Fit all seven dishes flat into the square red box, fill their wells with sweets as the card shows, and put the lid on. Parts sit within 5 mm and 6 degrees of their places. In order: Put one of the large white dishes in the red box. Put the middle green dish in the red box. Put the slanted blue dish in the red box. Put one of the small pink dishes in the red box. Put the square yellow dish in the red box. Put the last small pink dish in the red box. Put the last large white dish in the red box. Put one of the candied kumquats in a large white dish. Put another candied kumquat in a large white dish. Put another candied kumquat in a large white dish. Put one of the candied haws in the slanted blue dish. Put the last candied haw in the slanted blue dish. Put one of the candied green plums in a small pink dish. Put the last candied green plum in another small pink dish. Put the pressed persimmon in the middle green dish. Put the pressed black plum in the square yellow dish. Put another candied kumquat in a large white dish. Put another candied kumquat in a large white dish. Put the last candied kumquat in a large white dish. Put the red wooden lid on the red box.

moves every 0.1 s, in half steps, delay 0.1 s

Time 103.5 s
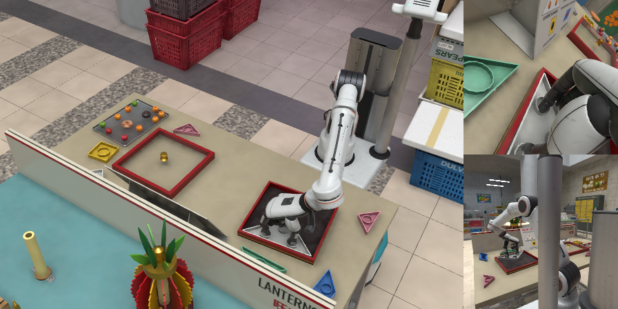C541 R548826526502600504409500542039t522524677i521604678m509564589r485561579l469559572e605729609

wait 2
Rt500508499i502492499
Rt501500500i500499500
Rt500499500i500501500
Rt500499500i500502500
Rt500498500i500502500
Rt500498500i500502500
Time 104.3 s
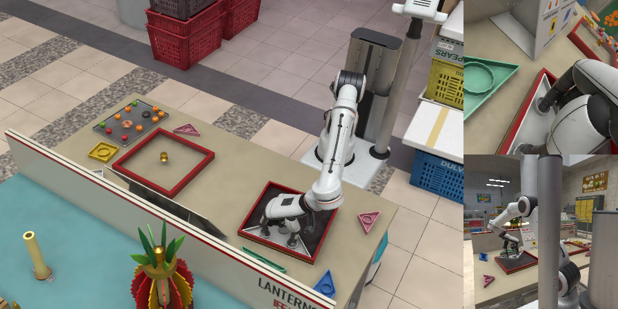C541 R548826525502600504409500542042t522522677i521606678m509564589r485561579l469559572e605729608

Rt499496500i500506500m500498506r500498505l501498505
Rt499499500m500497510l500498504
R500494502t499501500m500497511r500497509l501497508
R500486502i501501500m500500509r500499506l501499504
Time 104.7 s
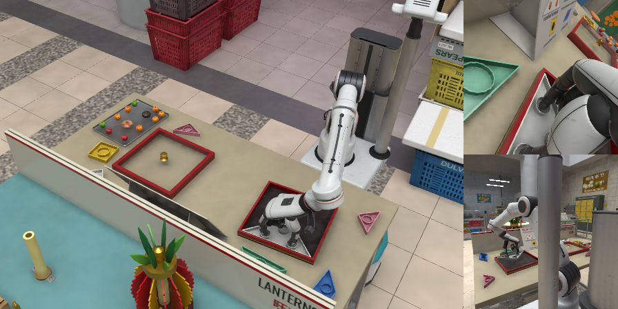C541 R548826525502600504409500542046t522519677i520612678m509561597r485559584l469557576e605729608

R500470502m500501506r500500505
R500458502r500500503l501500502
R500458502m500500502r500500503l500500502
R500466502m500500501r500500503l500500502
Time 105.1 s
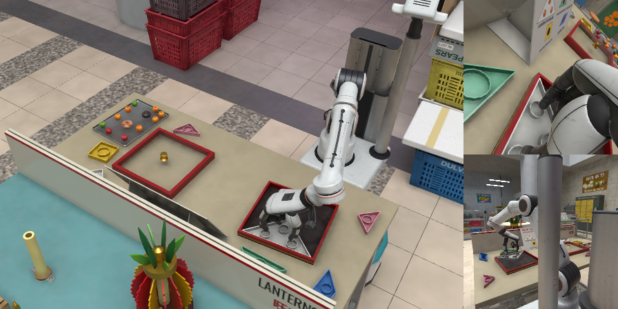C541 R548819525502600503409500542045t521521677i521612678m509562604r486558591l470556581e606728610

R500482502r500499502l500500503
R500494502
hold
hold
